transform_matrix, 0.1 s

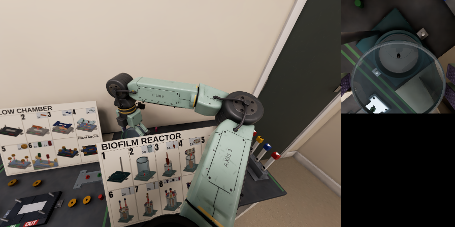R 606 161 144, 1 1 -100, -51 -86 -1, 120. Base. Camera 243 0 543, 80 0 -60, 0 -100 0
matrix: 0.860 -0.511 0.010 0.606 -0.511 -0.860 0.007 0.161 0.005 -0.011 -1.000 0.144; gripper: 0.120
base: 0.000 0.000 0.000

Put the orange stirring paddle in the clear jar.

matrix: 0.860 -0.510 0.010 0.606 -0.510 -0.860 0.007 0.160 0.006 -0.011 -1.000 0.182
